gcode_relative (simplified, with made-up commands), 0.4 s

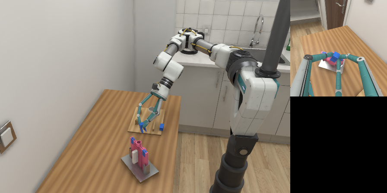R 457 5 233, 45 56 -69, 57 -78 -26, 14, tips 0 -27 201, 6 3 199, -5 3 199. Base. Camera 333 834 894, 11 -85 -52, -99 -13 0

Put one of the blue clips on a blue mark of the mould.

G91 G1 X-15.1 Y52.8 Z-32.0 A-3.8 B-7.6 C4.3 S0.1
